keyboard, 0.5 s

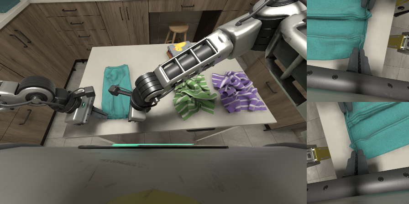R -95 405 155, -41 91 -1, -3 -1 100, 3. L -207 406 149, 41 91 2, 3 0 -100, 3. Base. Head 0 62. Camera 1268, 0 88 47, 100 0 0

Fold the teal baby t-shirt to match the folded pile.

R> d42 r1 w1 e1 x3 L> d42 w3 e1 x1
